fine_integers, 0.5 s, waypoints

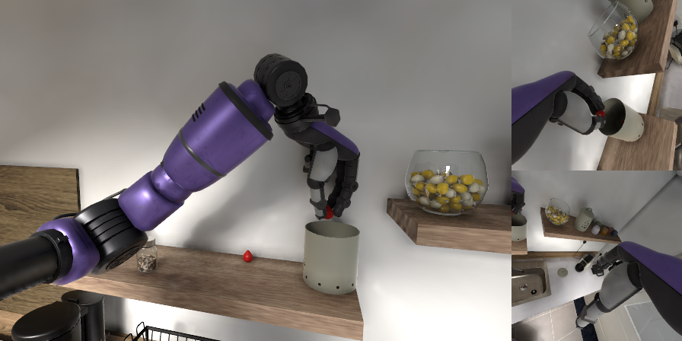R 664 7 1770, 0 0 -100, 100 0 0, 168, tips 26 -19 216, 37 182 218, 7 183 219, -22 184 213, -49 181 180. L 884 550 1559, 11 19 -98, -99 -8 -13, 17, tips 26 -60 217, 42 -103 219, 11 -103 220, -17 -72 106, -37 -70 96. Camera 396 86 1716, 51 85 -10, 86 -51 1
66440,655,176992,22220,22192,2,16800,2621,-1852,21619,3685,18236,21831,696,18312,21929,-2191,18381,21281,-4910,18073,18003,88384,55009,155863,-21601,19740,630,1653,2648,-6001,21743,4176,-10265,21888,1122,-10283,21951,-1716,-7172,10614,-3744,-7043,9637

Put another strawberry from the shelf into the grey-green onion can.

66357,738,177035,22218,22202,-9,16800,2613,-1849,21619,3689,18233,21832,691,18310,21930,-2195,18379,21282,-4913,18070,18005,89201,54654,154728,-21362,19558,164,197,2632,-6399,21628,4157,-10167,21856,1119,-10016,21795,-1735,-7205,10570,-3706,-7038,9718
